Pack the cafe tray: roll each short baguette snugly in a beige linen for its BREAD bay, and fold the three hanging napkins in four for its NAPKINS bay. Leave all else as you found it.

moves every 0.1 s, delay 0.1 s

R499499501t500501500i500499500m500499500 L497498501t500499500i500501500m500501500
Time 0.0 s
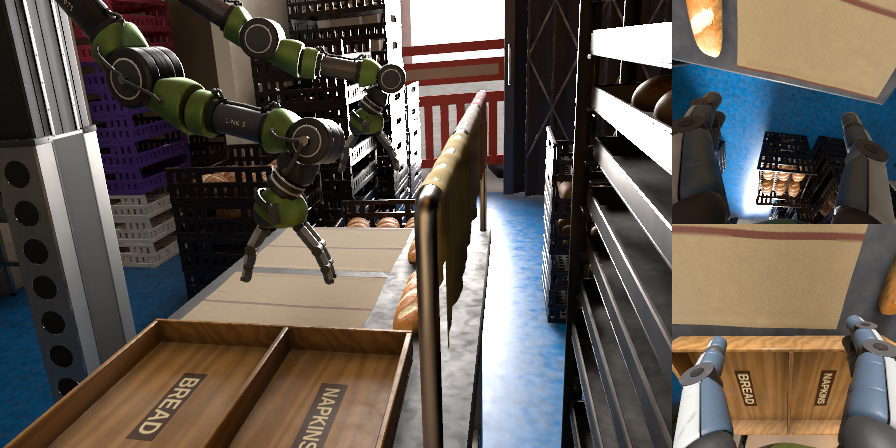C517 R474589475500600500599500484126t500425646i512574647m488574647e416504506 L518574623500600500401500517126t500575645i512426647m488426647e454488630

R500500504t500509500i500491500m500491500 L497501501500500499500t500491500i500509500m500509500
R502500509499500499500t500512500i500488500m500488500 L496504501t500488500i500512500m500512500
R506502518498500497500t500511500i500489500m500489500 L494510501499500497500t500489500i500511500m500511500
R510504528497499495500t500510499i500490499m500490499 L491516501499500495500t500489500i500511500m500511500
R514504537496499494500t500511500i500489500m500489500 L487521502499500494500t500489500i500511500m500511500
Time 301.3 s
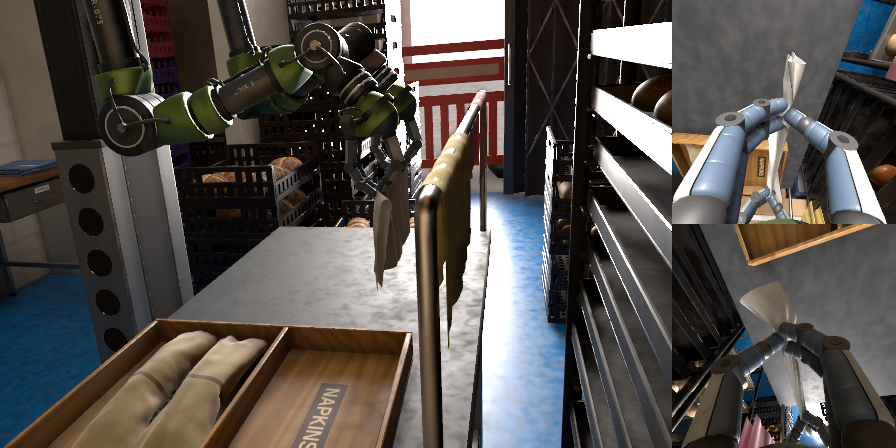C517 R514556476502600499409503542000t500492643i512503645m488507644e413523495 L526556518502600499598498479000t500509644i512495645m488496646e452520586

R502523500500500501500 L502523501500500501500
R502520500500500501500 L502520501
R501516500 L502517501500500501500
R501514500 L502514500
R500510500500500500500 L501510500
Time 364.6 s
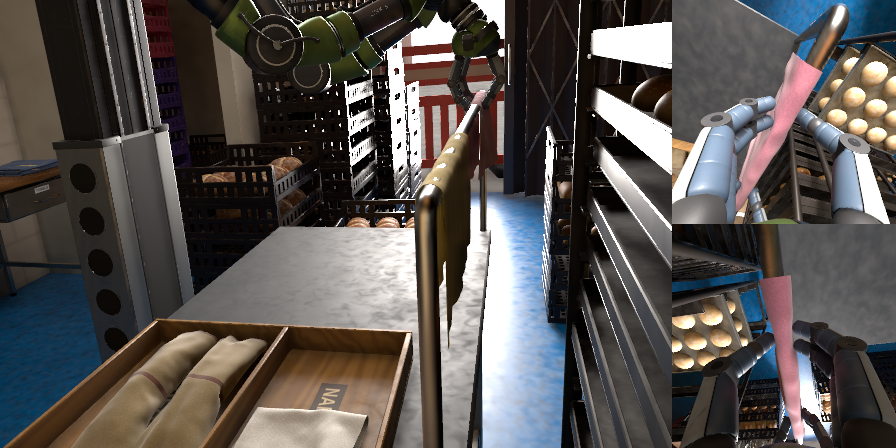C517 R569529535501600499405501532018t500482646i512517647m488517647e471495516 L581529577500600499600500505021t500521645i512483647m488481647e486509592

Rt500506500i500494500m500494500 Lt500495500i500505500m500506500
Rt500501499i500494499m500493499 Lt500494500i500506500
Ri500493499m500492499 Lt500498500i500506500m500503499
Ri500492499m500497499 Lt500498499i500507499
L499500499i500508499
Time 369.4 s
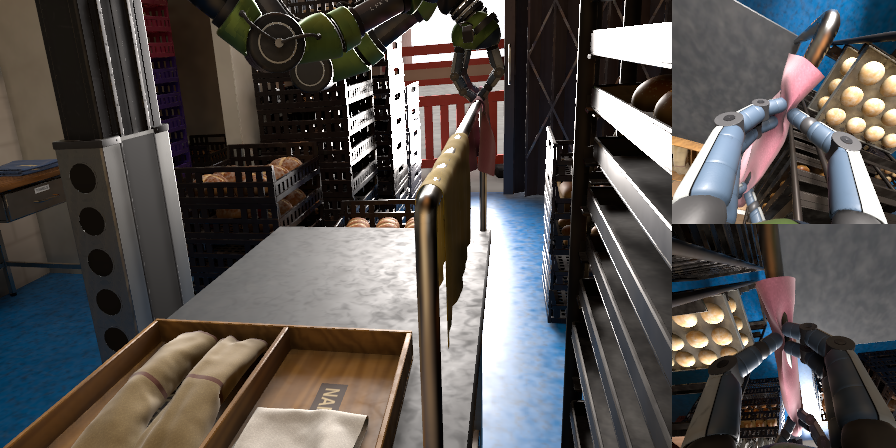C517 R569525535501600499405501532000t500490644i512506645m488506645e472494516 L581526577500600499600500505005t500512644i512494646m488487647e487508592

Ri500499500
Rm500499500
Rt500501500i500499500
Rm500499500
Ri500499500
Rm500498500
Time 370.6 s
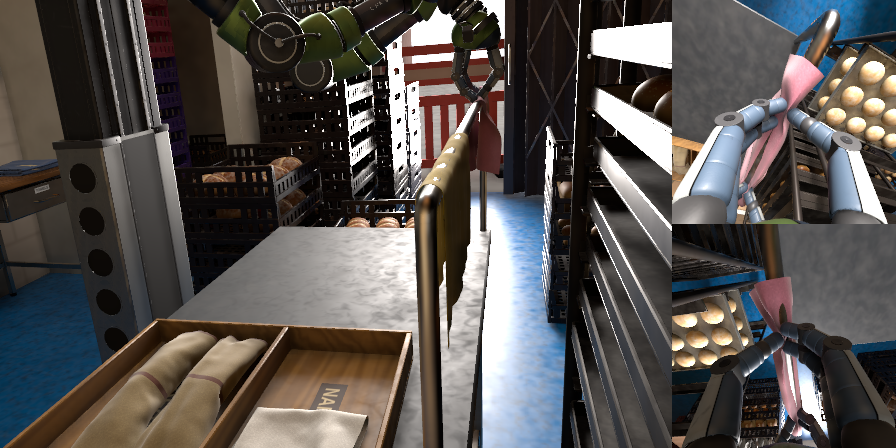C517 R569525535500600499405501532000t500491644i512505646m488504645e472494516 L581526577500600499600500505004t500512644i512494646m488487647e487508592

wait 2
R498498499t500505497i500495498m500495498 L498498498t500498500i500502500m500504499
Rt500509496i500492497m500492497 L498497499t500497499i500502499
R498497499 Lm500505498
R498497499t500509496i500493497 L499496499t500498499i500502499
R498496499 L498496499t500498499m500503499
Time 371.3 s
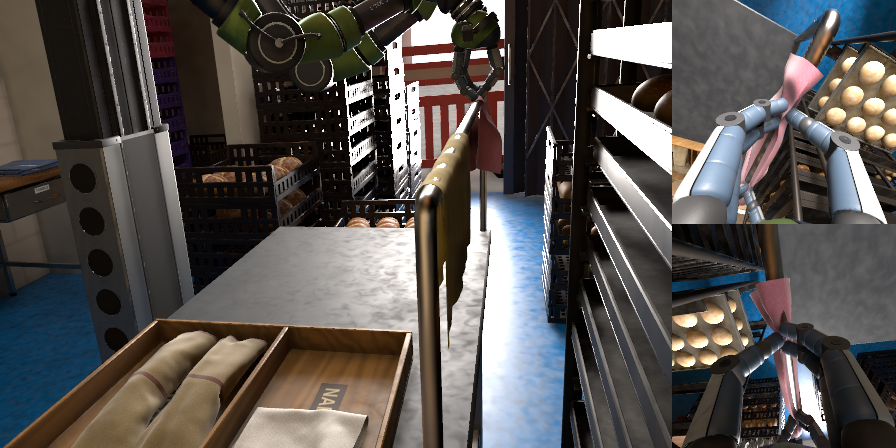C517 R569525535500600499405501532000t500492644i512503646m488503645e472494516 L581525577500600499600500505000t500510644i512496645m488490645e487508592

R498496499 L498496499
R498495499 L498495500
R498494499 L498494500
R498492500 L497492500
R497491500 L497491500
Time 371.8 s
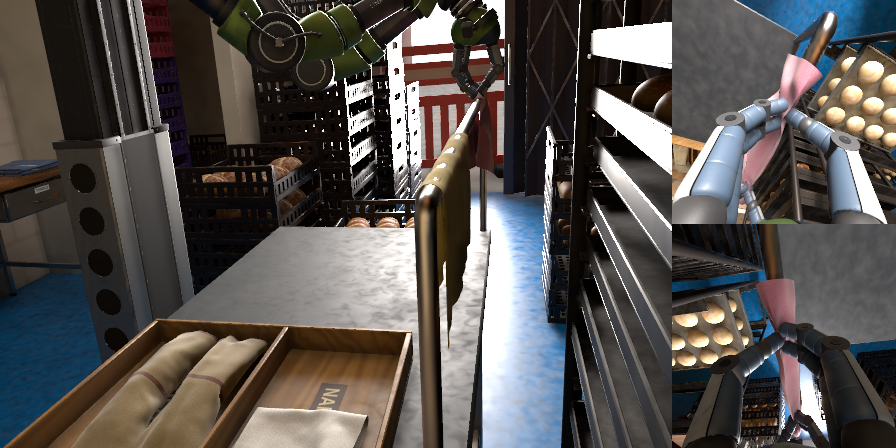C517 R569523535501600499405501532000t500492644i512503646m488503645e472494516 L581523577500600499600500505000t500510643i512496645m488491645e488508592

R497490500 L497490500
R497490499 L497490500
hold
R498496499 L498496499
R498498499m500493497
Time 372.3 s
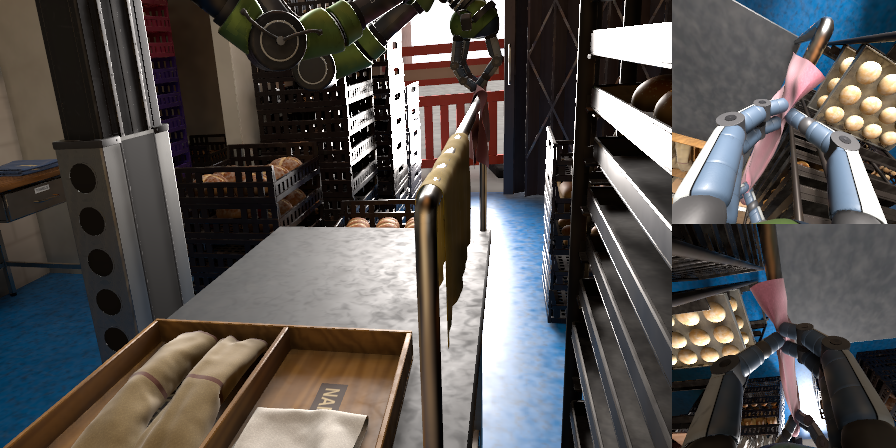C517 R568520535501600499405501532000t500492644i512503646m488503645e473493517 L580520577500600499600500505000t500510643i512496645m488491645e489508592

hold
Ri500493497
hold
hold
hold
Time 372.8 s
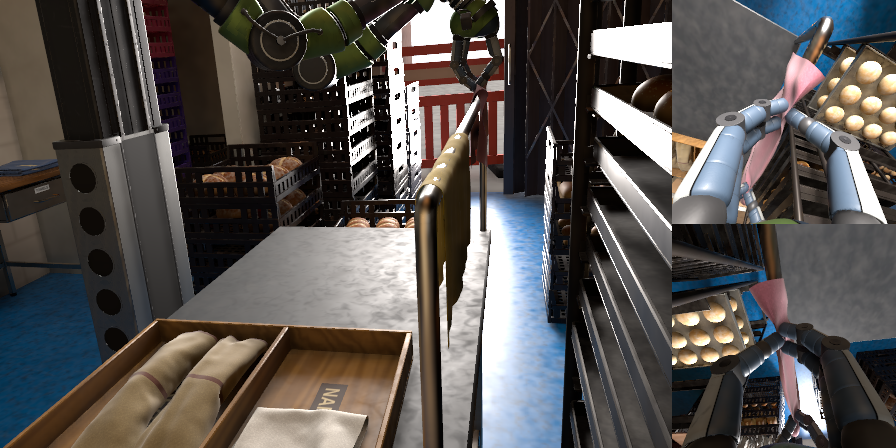C517 R568520535500600499405501532000t500492644i512503645m488503645e473493517 L580520577500600499600500505000t500510643i512496645m488491645e489507591

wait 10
L498498500
R497497500 L497496500
R496494500 L496493500500500499500
R494489500500500499500 L495489500
R492485501 L493485500500500498500
R490481501500500498500 L490481501
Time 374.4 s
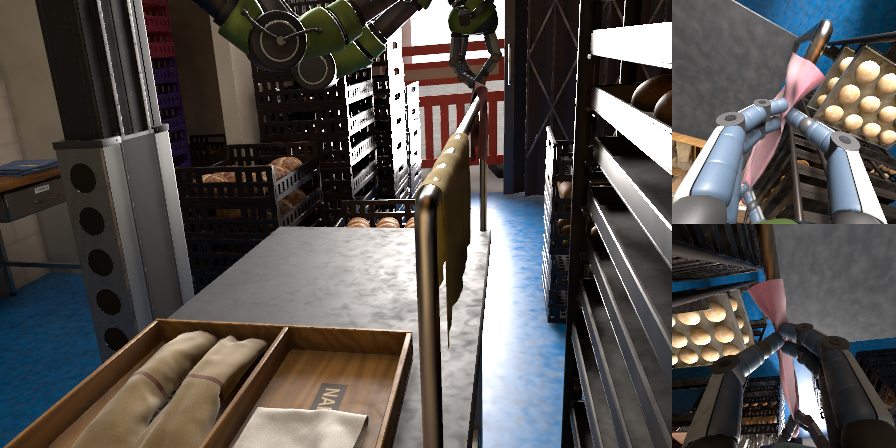C517 R567518535501600499405501532000t500492644i512503645m488503645e473493517 L579518577501600499600499505000t500510643i512496645m488491645e489507591

R487478502499500498500 L487478502499500498500
R484477502499500497500 L484477502499500498500
R480476502499500497500 L481476502499500497500
R475477502499500497500 L476477503499500497500
R470478502499500497500 L471478503499501497500
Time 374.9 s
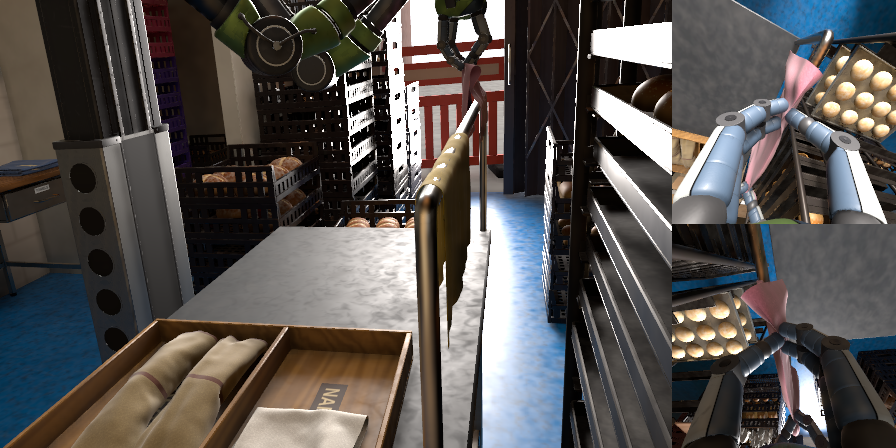C517 R562509536505600499405505532000t500492644i512503645m488503645e470495518 L574509578504600498600496505000t500510643i512496645m488491645e488508592

R465480502499500497500 L466480502499501497500
R462483501499500497500 L462482501499501497500t500497499i500503499m500502499
R461489499499500497500 L461488499500501497500t500496499m500503499
R461495497499500498500 L461494496500502498500t500495498i500504498
R461503493 L461502493500503499500t500494498i500505498m500505499
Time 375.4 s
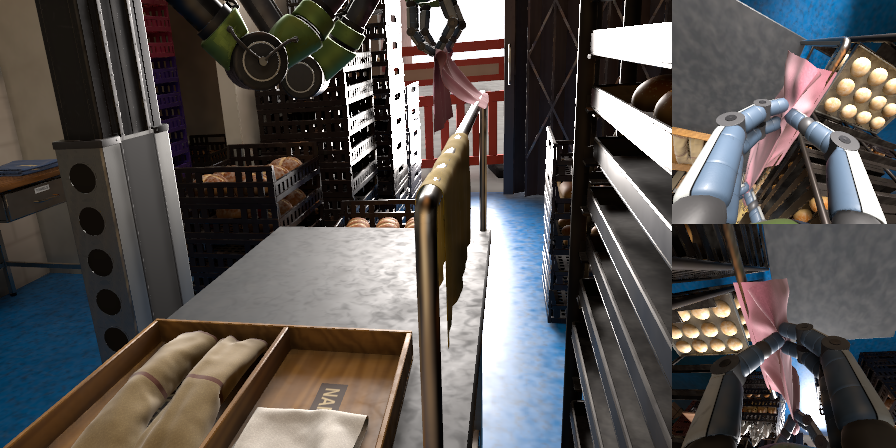C517 R547502537510599497406511532000t500492644i512503645m488503645e463501518 L560502578510599497599491504000t500509644i512496645m488492645e482512592

R461509490 L461509490500504500500t500492497i500507497m500506498
R464515486 L463515486500504500500t500496499i500504499m500503499
R467519483 L467518483501504500500t500497499i500503499m500502499
R474521480 L474520480501504500500t500498500m500501500
R480522478500501501500 L481521479501504501500i500503499
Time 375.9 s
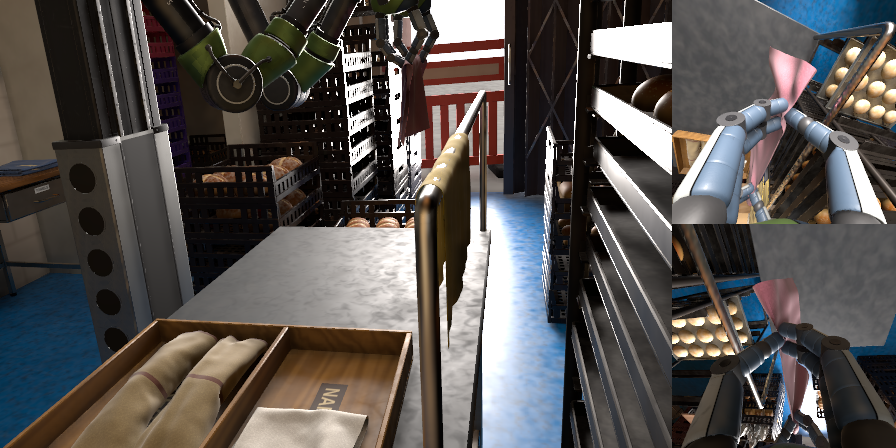C517 R532507531511599497406511532000t500492644i512503645m488503645e451510515 L545507573510599497599490498000t500509644i512496645m488492645e468517593

R485523477500501502500 L485523477501505502500t500498499
R487525476 L488525476500505502500t500497499
R488527475500500502500 L488527475500505502500i500504499
R488528474501500502500 L488529475500504501500m500502499
R488530475 L488530475501504501500
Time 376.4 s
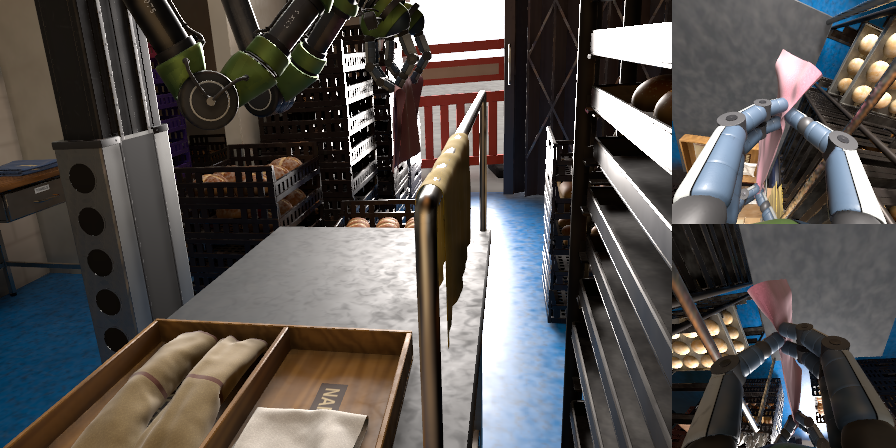C517 R527518521508600497406509532000t500492644i512503645m488503645e441516508 L539517563508600497599492491000t500509644i512496646m488492646e459520593

R489531475 L489531476501504501500
R490532476500500501500 L490532477501504501500
R491533478 L491533478500504501500
R492533480500501502500 L492533480500504501500t500495498i500505498m500503499
R493533482 L493533482500504502500t500494498i500506498m500504499
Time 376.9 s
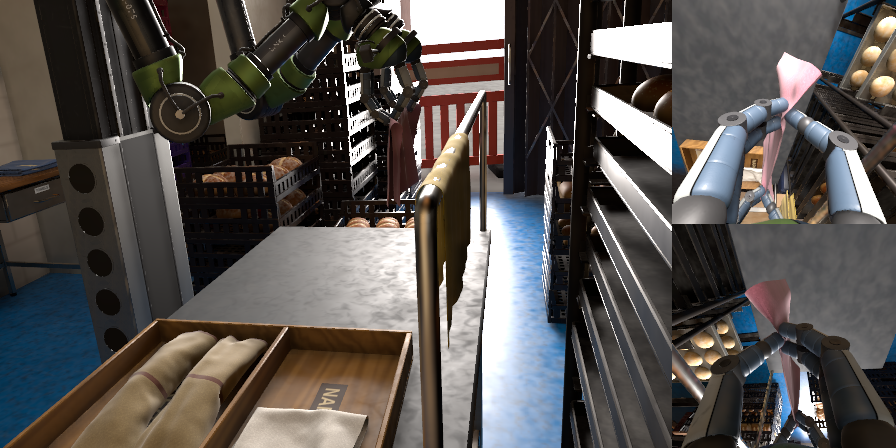C517 R523531511507600498406507533000t500492644i512503645m488503645e431520502 L536531553506600498599494485000t500509644i512496646m488492645e452522594

R494533483501501502500 L494533484t500493497i500507497m500505498
R495534484 L495533485500503501500t500494498i500506498
R496534485501500501500 L496534485500502501500t500493497i500507497m500505498
R496534486500500501500 L497534486500502501500t500491496i500508496m500506497
R497533487500500501500 L497533487500502502500t500490495i500509496m500507497
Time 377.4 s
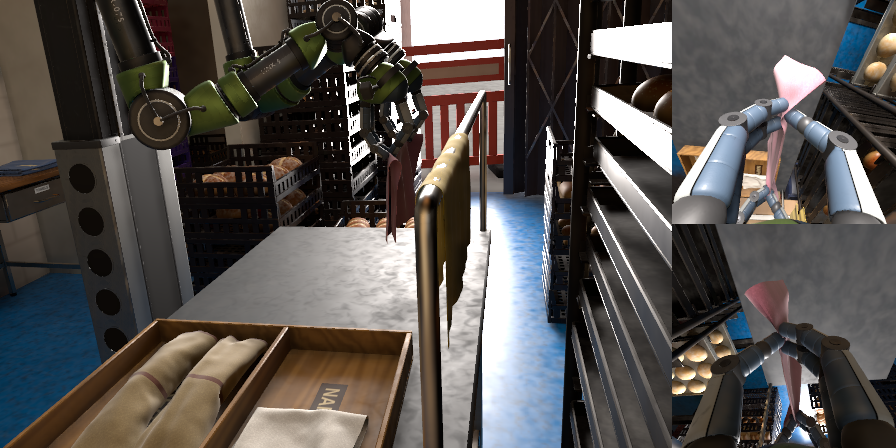C517 R521546504504600499406504533000t500492644i512503645m488503645e423521499 L534546546503600499598497481000t500509644i512496646m488493645e448522595

R498532488500500501500 L498532489m500507497
R499530489500500501500 L499530490500502501500t500490495
R499528491500500501500 L500527491
R499525493500500501500 L500524493500501501500
R500522494 L500521494500501501500
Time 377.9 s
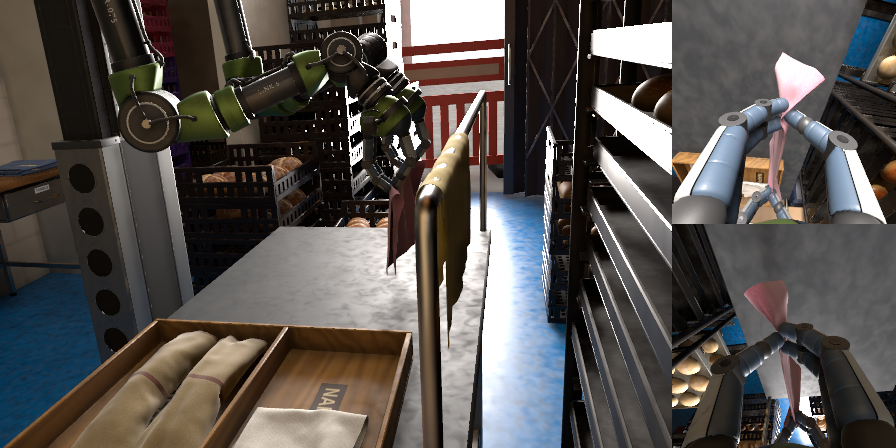C517 R521559499502600499406502533000t500492644i512503645m488503645e420522497 L534559541501600499598499479000t500508644i512496646m488494645e447522595

R500518495 L500518496
R500515496500500501500 L500515497500501500500
R500511497 L500511498t500491496m500506498
R499508498 L499508499t500495498i500505498m500503499
Lt500497499i500504499m500501500
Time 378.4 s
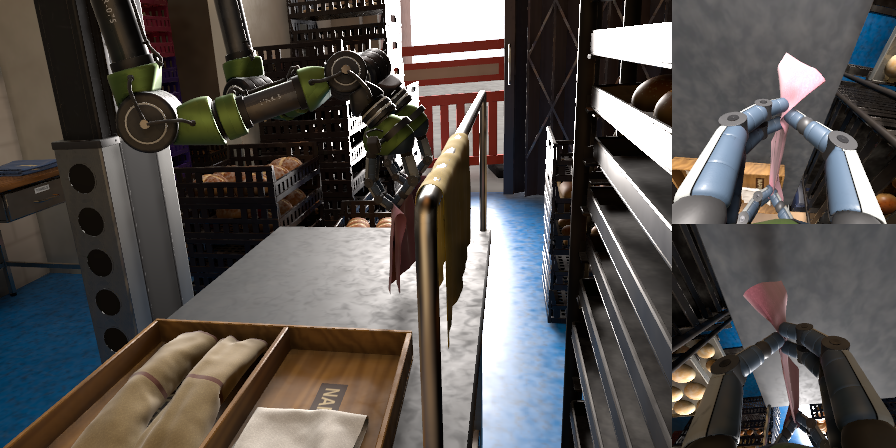C517 R522567497500600499406500533000t500492644i512503645m488503645e419522497 L534566539500600499597500477000t500509644i512496646m488494645e448522595

hold
Li500504498
hold
Li500504498
hold
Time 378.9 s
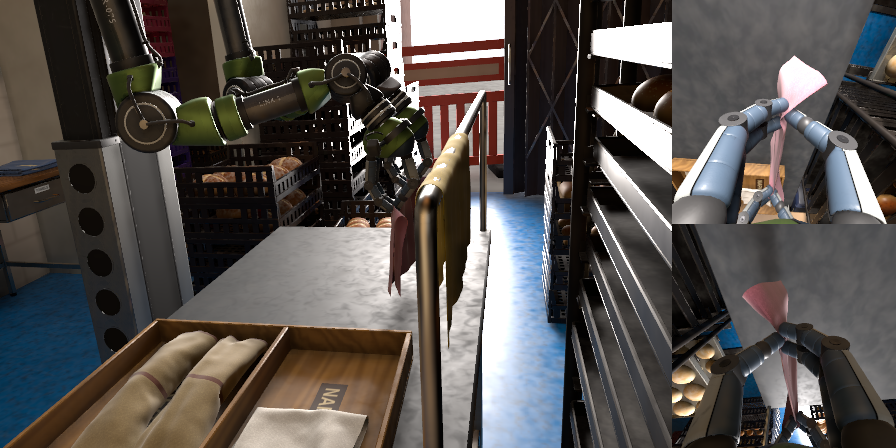C517 R522567497500600499406501533000t500492644i512503645m488503645e419522497 L534567539500600499597500477000t500509644i512496646m488493646e448522595

hold
hold
R500499501 L500500502
hold
hold
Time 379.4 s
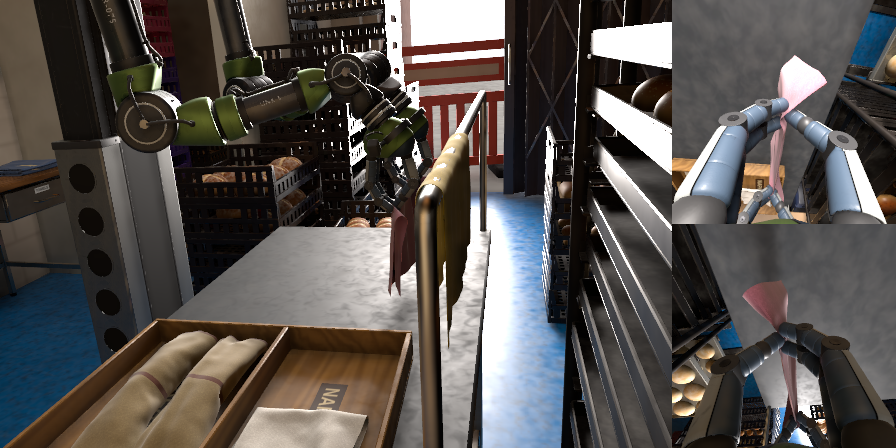C517 R522567497500600499406501533000t500492644i512503645m488503645e419522497 L534567539500600499597499477000t500509644i512496646m488493646e448522595

hold
hold
hold
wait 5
R498502500 L499501501
R498505500500500499500 L498504501
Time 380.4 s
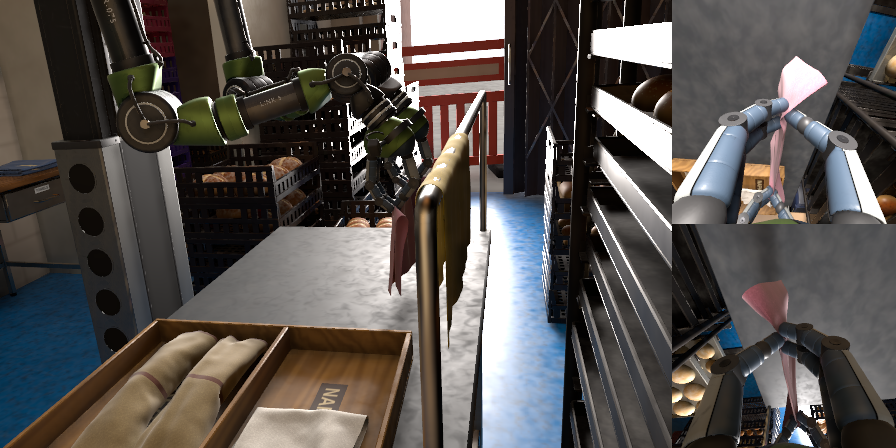C517 R522567497500600499406501533000t500492644i512503645m488503645e419522497 L534567540500600499597500477000t500509644i512496646m488493646e448522595

R497509500 L497508501500500499500
R496512501500500498500 L496512502t500495498i500505498m500503499
R495516501 L495516502500500498500t500494498i500506498m500504499
R493519502499500497500 L494520503499500497500t500493497i500507497m500505498
R491523502499500497500 L492523503499500497500t500492496i500508496m500506497
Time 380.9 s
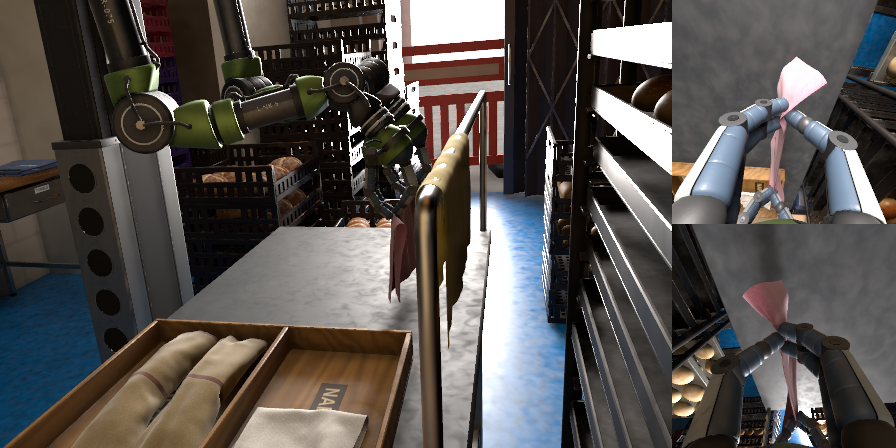C517 R521571498502600499406502533000t500492644i512503645m488503645e417522497 L533571540501600499597499477000t500509644i512497646m488493646e446522596

R489525503499500496500 L489525504499500497500t500490496i500509496m500507497
R487525503499500496500 L487525504499500496500t500489495i500510495m500508496
R485525504499500496500 L484525506499500495500
R482524505498500495500 L482523506498500495500m500507497
R480523506498500495500 L480523507498500495500
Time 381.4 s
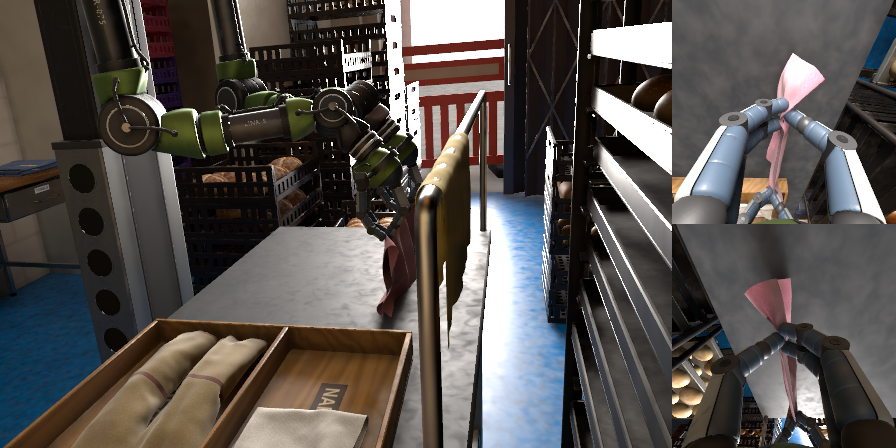C517 R518581499506600498406506533000t500492644i512503645m488503645e411523496 L530581541505600498597494478000t500509644i512497646m488494645e441523600

R478522507498500495500 L479522507498500495500
R477521506499500495500 L477522508498500495500
R477521507499500495500 L477521508499500495500
R477520507499500495500 L477520507499500495500
R477520507499500496500 L477519507499500496500
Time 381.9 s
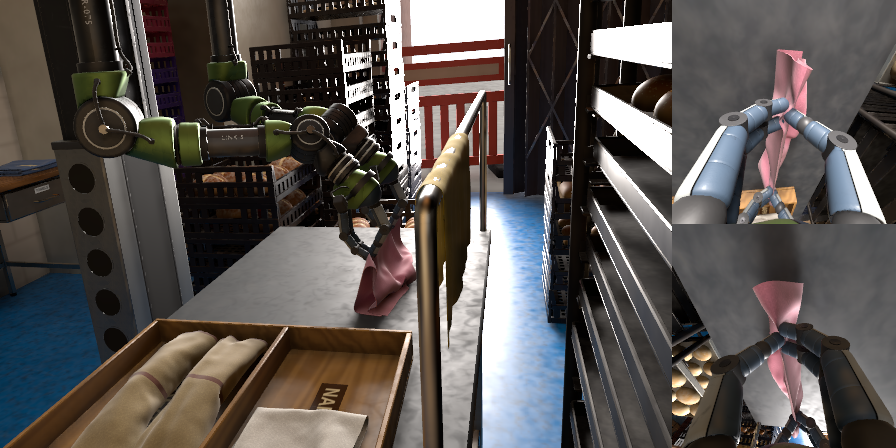C517 R509591501514599496407515533000t500492644i512503645m488503645e401523495 L521591544513599496596486478000t500509644i512497646m488494645e433523607

R477520507499500496500 L477520508498500496500
R477519507499500496500 L476519508498500496500
R476519507498500496500 L476519508499500496500
R475517507498500496500 L475517508499500496500
R474517507499500496500 L475517508499500496500
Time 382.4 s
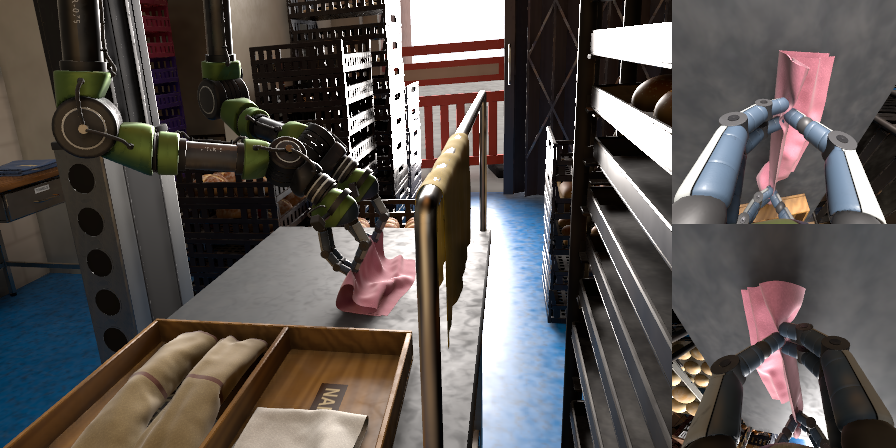C517 R500600504520598494408521533000t500492644i512503645m488503645e393522492 L512599546520598494595480478000t500509644i512497646m488494645e428522613

R474516507499500496500 L474516508499500497500
R474516508 L474516508499500497500
R474515508499500497500 L474515509499500497500
R474515508 L474514509
R475513507500500498500 L475512508499500498500
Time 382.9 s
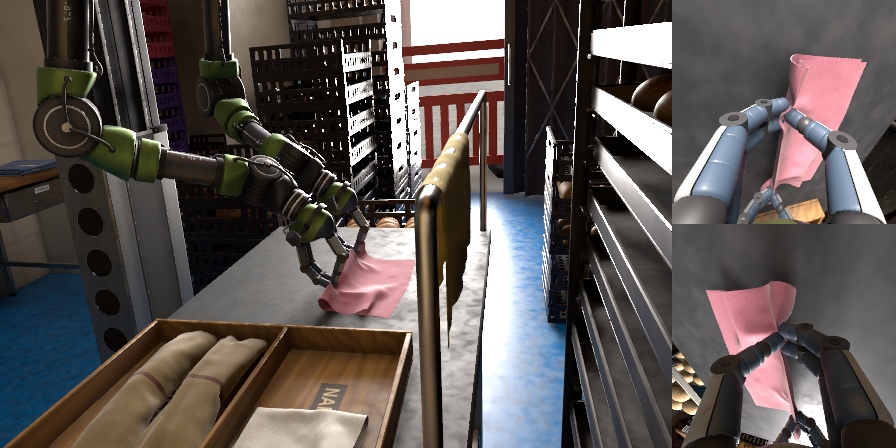C517 R489607507525597492409526532000t500492644i512503645m488503645e387520488 L501606549524597493594475478000t500508644i512497646m488494645e425520620

R476511507500500498500 L476511508
R478508506 L478509507
R480507506 L480507507
R482505505 L483505506
R486504504 L486503505
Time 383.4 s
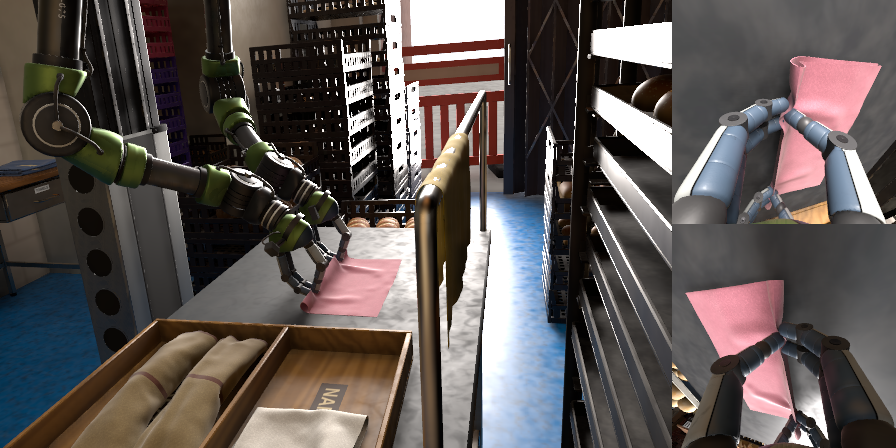C517 R479611510527596492410528532000t500492644i512503645m488503645e384519482 L491611552526596492594473479000t500508644i512497646m488494645e426519626

R489502503 L489502504
R492502502 L492501503
L495501502
hold
R499500500
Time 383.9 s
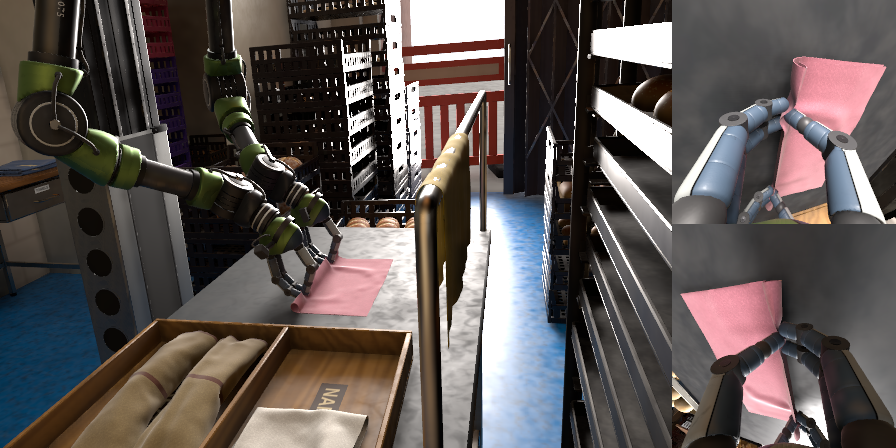C517 R475612511527596492410528532000t500492644i512503645m488503645e384518479 L487612553526596492594473478000t500508644i512497646m488494645e427518629

L500500500
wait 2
R497500500500500501500t500508496i500495497m500495497 L498500501500500501500t500491496i500507496m500505497
R495500501501500503500t500500499i500503499m500503500 L495500502500500502500t500499499i500498499m500498500
R493500501501500504500t500491501i500513501m500513501 L494500503501500503500t500508501i500488500m500490501
R493500502501500504500t500488502i500515502m500515502 L493500503501500504500t500512501i500485500m500488501
